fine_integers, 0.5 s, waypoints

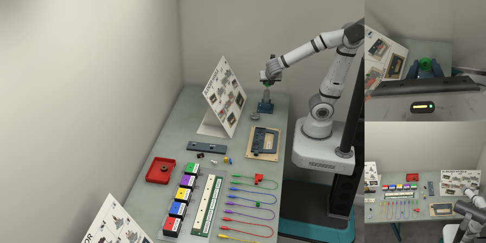R 347 -102 177, 16 -62 -77, -97 -24 0, 34. Base. Camera 202 1760 1269, 27 -76 -59, -95 -30 -5
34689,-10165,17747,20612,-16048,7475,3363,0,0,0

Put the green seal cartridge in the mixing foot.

34913,-9973,16190,20623,-16046,7478,15,24,0,0
